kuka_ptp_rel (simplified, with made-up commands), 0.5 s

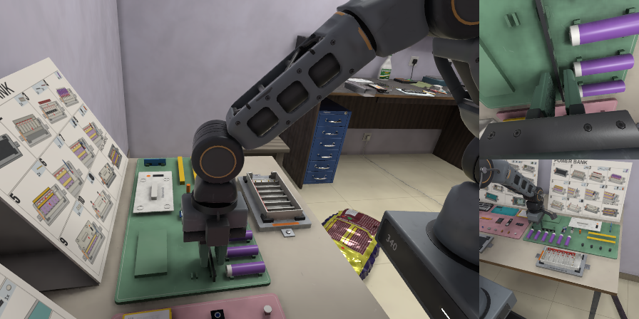R joints -1 39 97 0 44 82, 542 11 831, -1 0 -100, -99 -15 1, 16. Torso joints 450. Base. Camera 555 385 1192, -10 -89 -44, -99 7 9

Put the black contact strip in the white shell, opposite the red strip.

GRIP(0.0)
